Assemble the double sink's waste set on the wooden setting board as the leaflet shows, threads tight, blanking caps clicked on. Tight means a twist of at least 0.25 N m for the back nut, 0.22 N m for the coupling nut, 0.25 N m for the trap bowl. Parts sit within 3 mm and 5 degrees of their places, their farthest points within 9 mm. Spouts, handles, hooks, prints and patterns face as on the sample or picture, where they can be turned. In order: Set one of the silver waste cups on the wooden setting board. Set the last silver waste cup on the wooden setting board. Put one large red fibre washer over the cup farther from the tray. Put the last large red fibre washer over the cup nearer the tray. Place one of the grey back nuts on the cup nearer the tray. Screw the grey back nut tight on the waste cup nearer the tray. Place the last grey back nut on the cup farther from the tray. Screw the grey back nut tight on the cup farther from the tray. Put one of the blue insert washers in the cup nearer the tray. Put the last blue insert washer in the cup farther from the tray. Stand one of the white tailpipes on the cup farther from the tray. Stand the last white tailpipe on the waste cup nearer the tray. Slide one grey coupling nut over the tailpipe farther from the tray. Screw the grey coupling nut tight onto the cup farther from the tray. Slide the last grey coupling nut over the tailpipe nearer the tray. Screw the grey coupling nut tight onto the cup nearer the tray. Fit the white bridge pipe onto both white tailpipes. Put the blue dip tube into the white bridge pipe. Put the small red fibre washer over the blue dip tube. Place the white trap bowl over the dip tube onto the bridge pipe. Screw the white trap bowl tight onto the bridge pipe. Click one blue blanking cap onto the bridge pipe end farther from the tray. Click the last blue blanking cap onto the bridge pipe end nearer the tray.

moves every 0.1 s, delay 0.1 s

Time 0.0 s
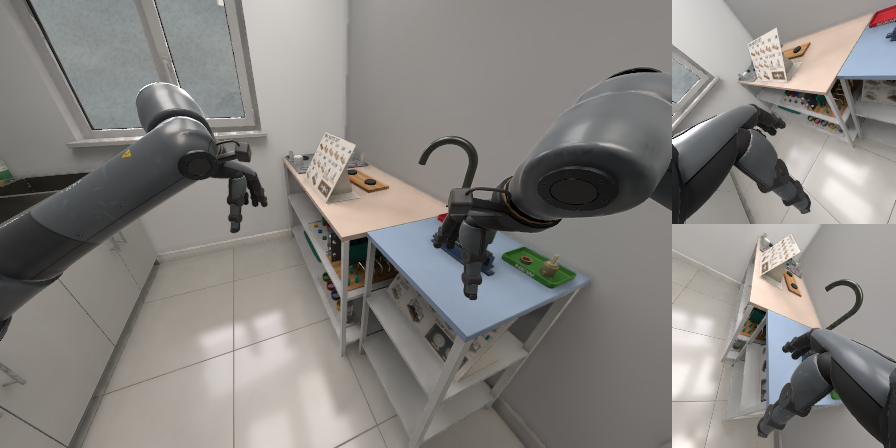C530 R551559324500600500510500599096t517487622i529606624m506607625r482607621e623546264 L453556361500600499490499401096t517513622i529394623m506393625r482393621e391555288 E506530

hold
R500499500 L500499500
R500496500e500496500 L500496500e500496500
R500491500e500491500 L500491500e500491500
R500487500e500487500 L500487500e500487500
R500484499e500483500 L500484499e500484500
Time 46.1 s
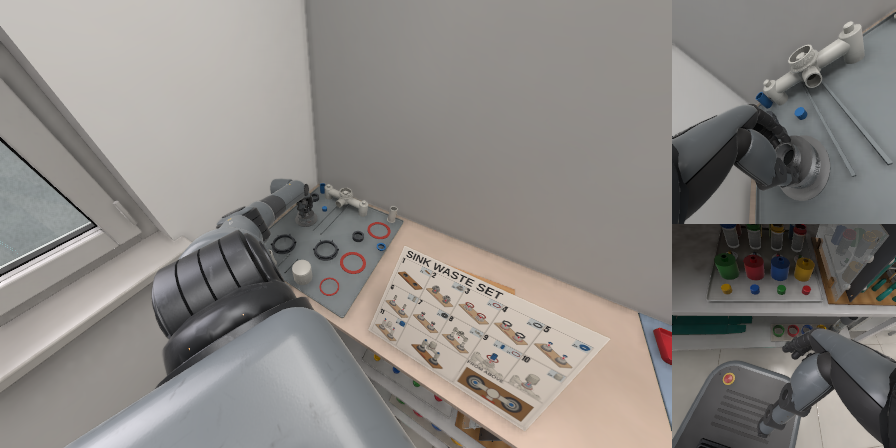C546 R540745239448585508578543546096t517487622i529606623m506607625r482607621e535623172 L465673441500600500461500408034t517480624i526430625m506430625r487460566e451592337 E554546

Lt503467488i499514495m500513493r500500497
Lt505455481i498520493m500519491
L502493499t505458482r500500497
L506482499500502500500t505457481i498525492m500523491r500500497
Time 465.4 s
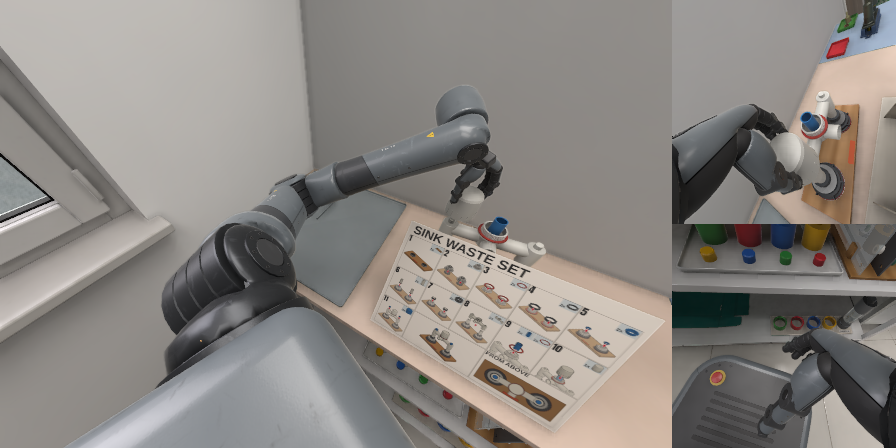C546 R540746239448585508578543546096t517487622i529606623m506607625r482607621e536623173 L588583359500600499405499468060t516491624i527415625m506414625r486457556e485577349 E554546

L548479488
L544488489
L536500491500499499500
L521512495
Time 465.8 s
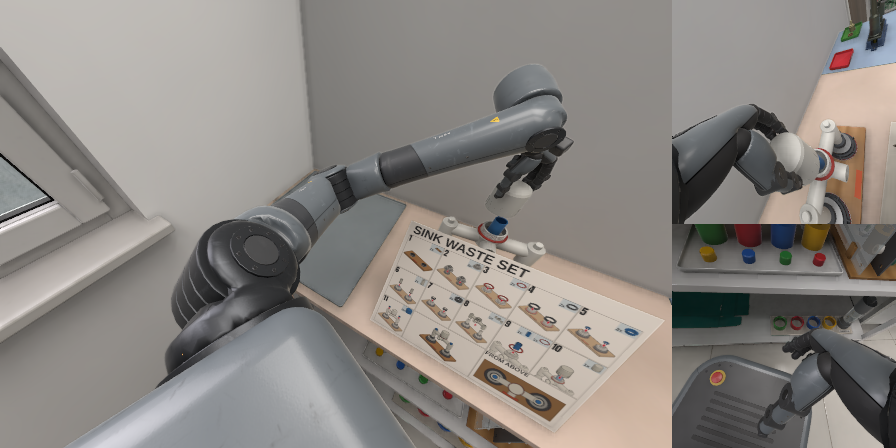C546 R539746239448585508578543546096t517487622i529606623m506607625r482607621e536623173 L606578354499600500406499467060t516491624i527415625m506414625r486457556e503571346 E554546

L507518499
L499515501
L498508501
L499503500
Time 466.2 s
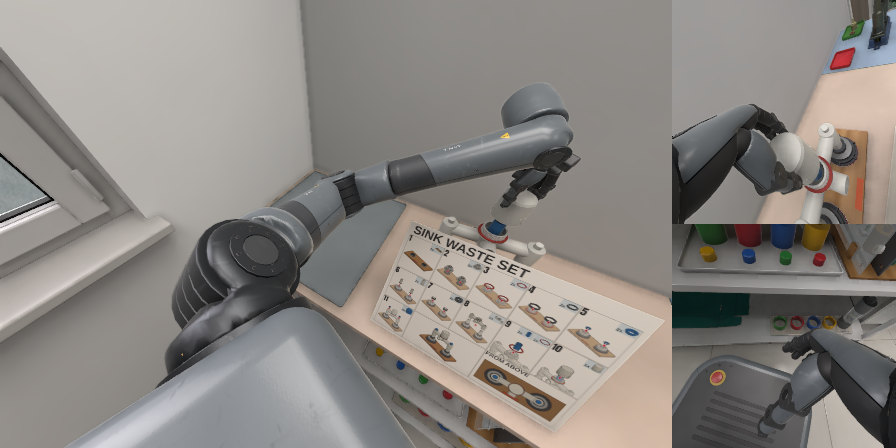C546 R540746239448585508578543546096t517487622i529606623m506607625r482607621e536623173 L608584354500600499406500467060t516491624i527415625m506414625r486457556e504574345 E554546

L501501500
L500501500
hold
hold
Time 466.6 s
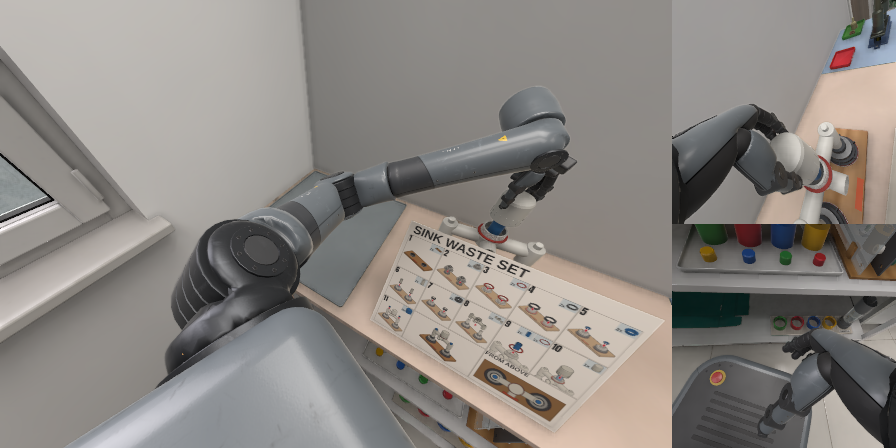C546 R539746239448585508578543546096t517487622i529606623m506607625r482607621e536623173 L608585354500600500406500467060t516491624i527415625m506414625r486457556e503574345 E554546

L500499500
hold
hold
hold
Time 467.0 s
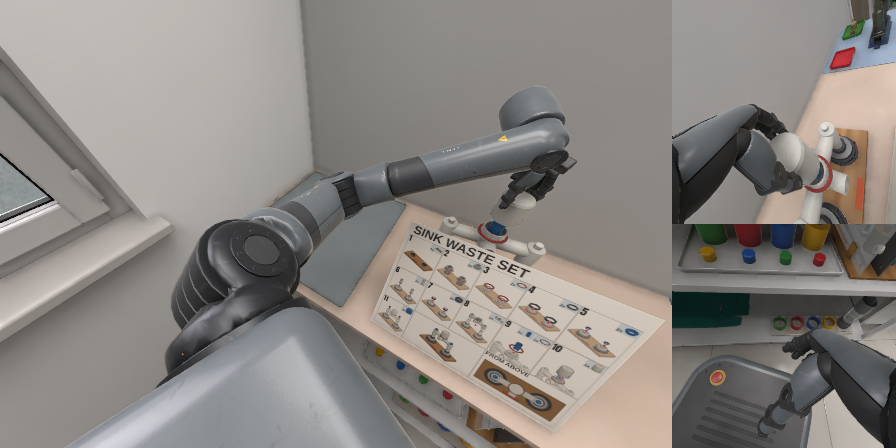C546 R540746239448585508578543546096t517487622i529606623m506607625r482607621e536623173 L608585354500600500406500467060t516491624i527415625m506414625r486457556e503574345 E554546

hold
L499511500500500501500
L498521500
L499521500499500501500
L499514500
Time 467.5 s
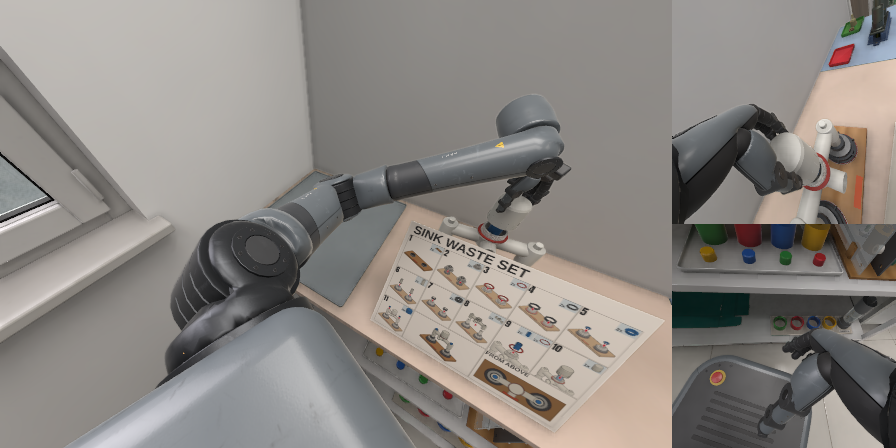C546 R540746239448585508578543546096t517487622i529606623m506607625r482607621e536623173 L608590354499600499406499467060t516491624i527415625m506414625r486457556e502577345 E554546

L500508500
L500504499
hold
L500500500
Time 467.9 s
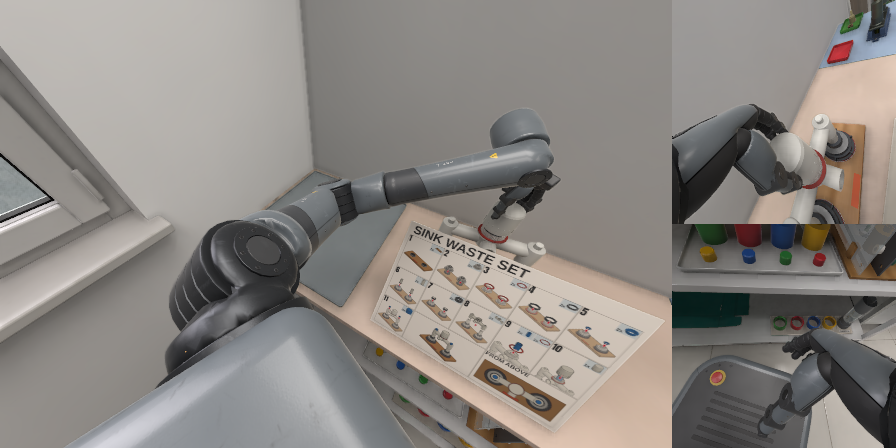C546 R540746239448585508578543546096t517487622i529606623m506607625r482607621e536623173 L608594354499600499406499467060t516491624i527415625m506414625r486457556e501578345 E554546

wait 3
L500501499
L499503499
L499504500
L499504500
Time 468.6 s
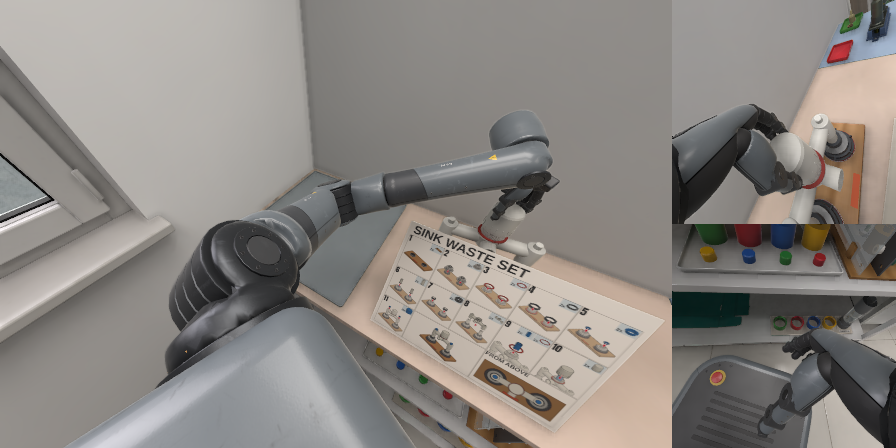C546 R540746239448585508578543546096t517487622i529606623m506607625r482607621e536623173 L608595354499600499406499467060t516491624i527415625m506414625r486457556e501579344 E554546

L500505500
L500506500
L500505500
L500505500
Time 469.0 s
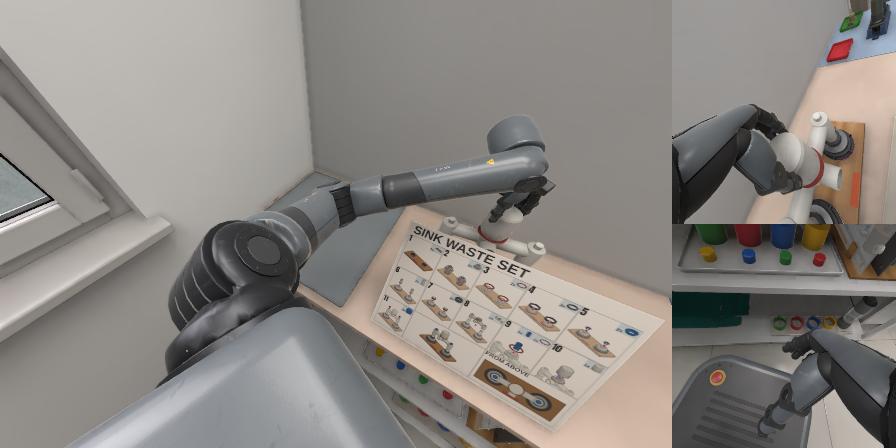C546 R540746239448585508578543546096t517487622i529606623m506607625r482607621e536623173 L607597354499600499406499467060t516491624i527415625m506414625r486457556e500580344 E554546

L500504500
hold
hold
hold
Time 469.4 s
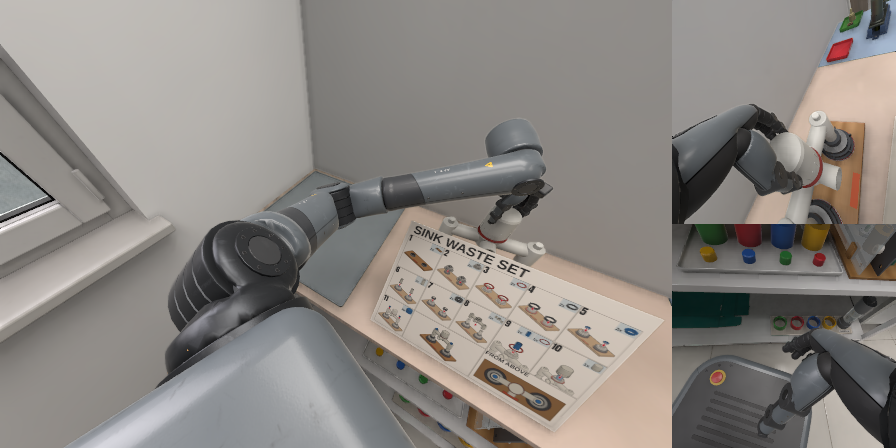C546 R540746239448585509578543546096t517487622i529606623m506607625r482607621e536623173 L608597354499600499406499467060t516491624i527415625m506414625r486457556e501580344 E554546

L500504500500503500500
L500504500500509500500
L499505501499524501500
L499505502499539501500
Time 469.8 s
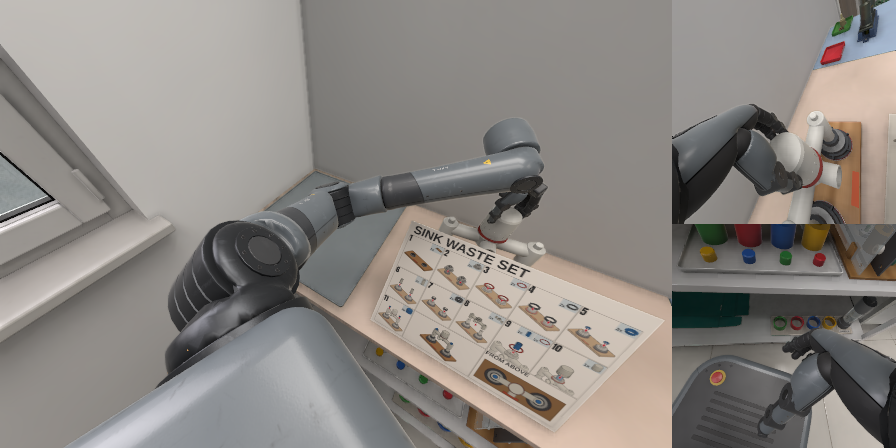C546 R540746239448585509578543546096t517487622i529606623m506607625r482607621e536623173 L608597354499600499401499483060t516491624i527415625m506414625r486457556e500579345 E554546

L499504502500547500500
L499504503500548500500
L500504503499547500500
L500504503499547500500
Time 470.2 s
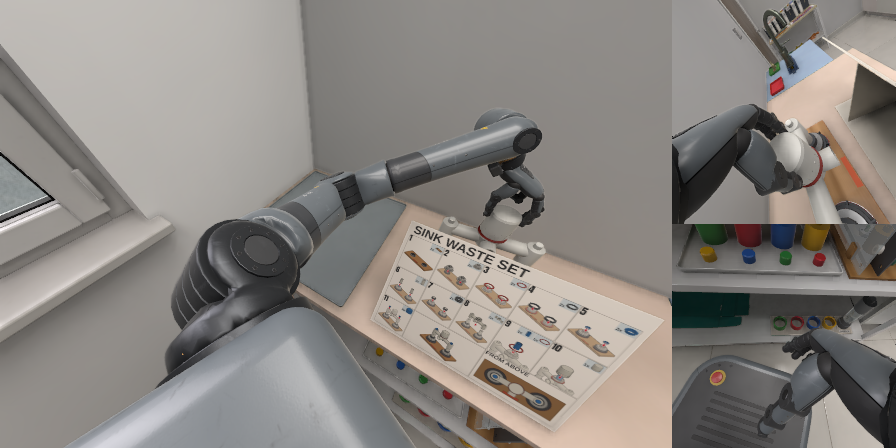C546 R540746240448585509578543546096t517487622i529606623m506607625r482607621e536623173 L608597355499600499413500550060t517491624i527415625m506414625r486457556e507572345 E554546

L501504503500548500500
L501504502500545500500
L500504501499528500500
L500504501500511501500
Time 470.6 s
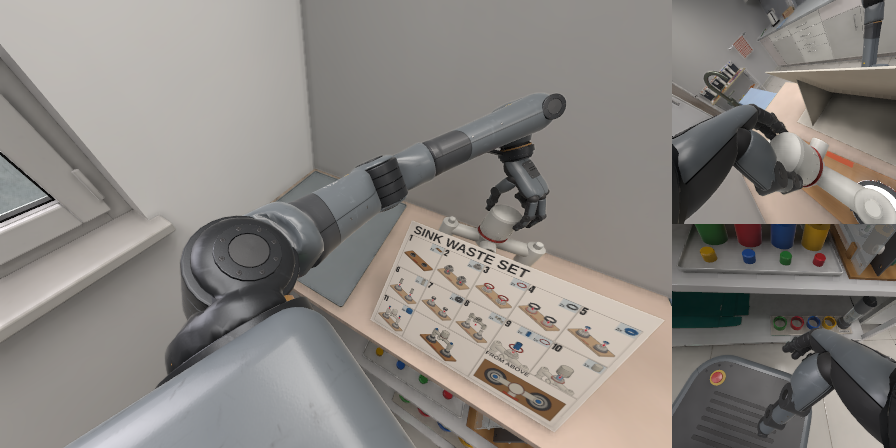C546 R540746240448585509578543546096t517487622i529606623m506607625r482607621e536623173 L608597355500600499455501589060t517491624i527415625m506414625r486457556e524560338 E554546

hold
L500504501500500500500
hold
hold
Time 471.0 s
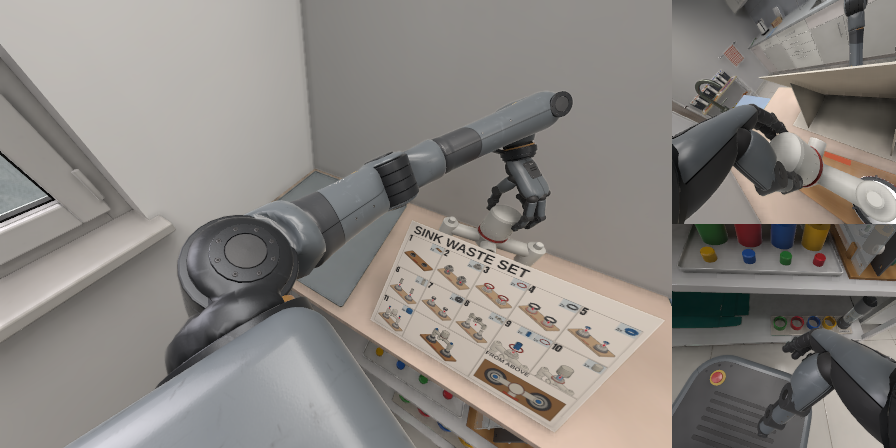C546 R540746239448585509578543546096t517487622i529606623m506607625r482607621e536623173 L608597355500600499457501590060t517491624i527415625m506414625r486457556e525559337 E554546

L500500500501499500500t504465493i499518498m500518497
L500500500501497500500t501488499i500506500m500506499
L500500500500492500500t500501500i500499500m500499500
L499500500500484500500t500501500i500499500
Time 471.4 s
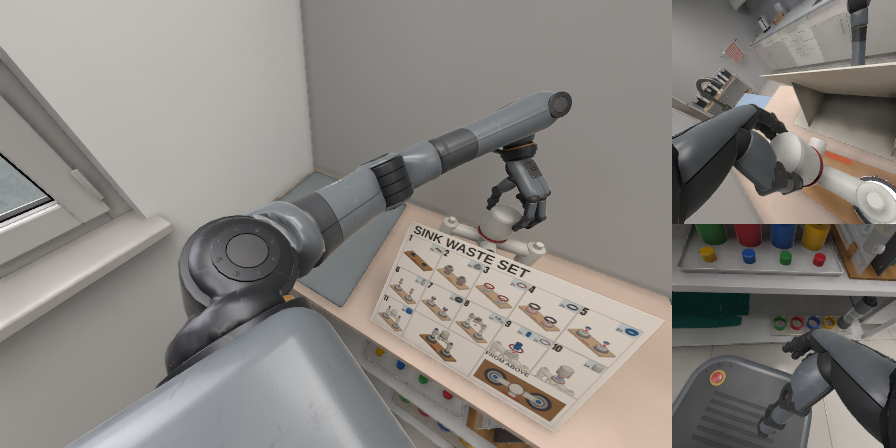C546 R540746239448585508578543546096t517487622i529606623m506607625r482607621e536623173 L608597355500600500452500588062t517492624i527414625m506413625r486457556e522561338 E554546

L499500500501469500500t500501500i500498500m500498500
L499500500500454499500t500501500i500498500m500498500
L498499499500448499500t500505499i501494500m500495500r500501502
L499499498499447499500t500509500i501489500m500491500r500502505
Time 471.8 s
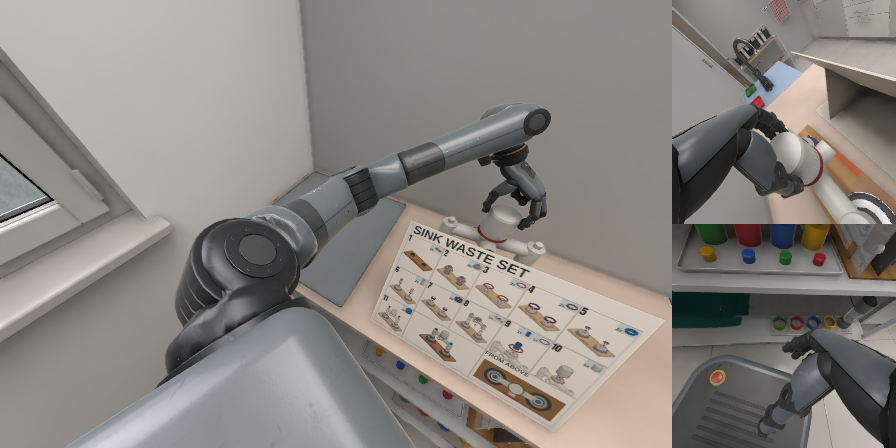C546 R540746239448585508578543546096t517487622i529606623m506607625r482607621e536623173 L607597355499600501411499545069t517495623i528410625m506410625r486457556e506573345 E554546

L501500497499447499500t500506500i501491500m500492500r500503506
L501500497499447499500t500502500i500497500m500496500r500502507
L501500497500447499500i500503500m500502500r500501505
L501500498500447500500t500498500i500505500m500504500r500500504
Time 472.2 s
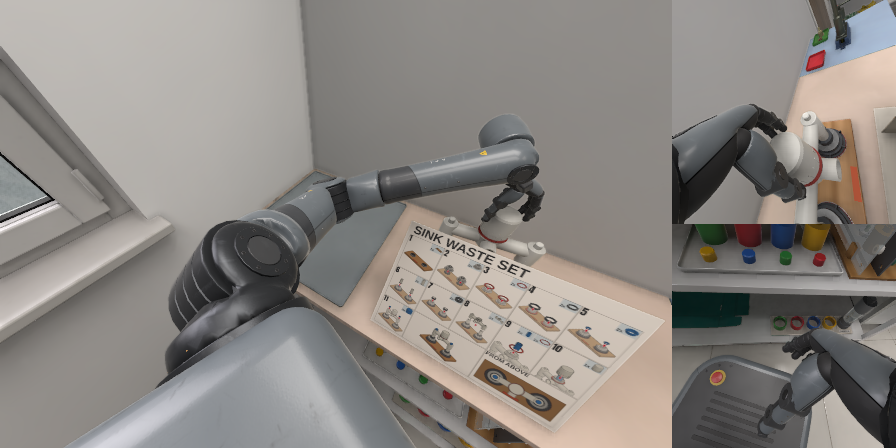C546 R540746239448585508578543546096t517487622i529606623m506607625r482607621e536623173 L607597354500600500405500468081t517500623i528403625m506403625r487460564e499579345 E554546

L502500499499448500500i500504500m500504500
L503500500499447500500
L502500500500447500500
L502500499500451501500i500501500
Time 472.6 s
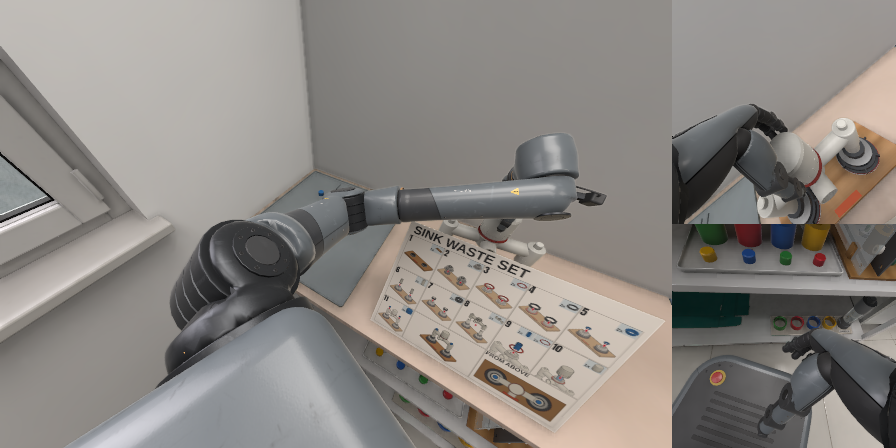C546 R540746239448585508578543546096t517487622i529606623m506607625r482607621e536623173 L608597354501600499455500411076t517499623i528407625m506407625r487460566e511581339 E554546

L501500499500468501500
L500500499
hold
hold
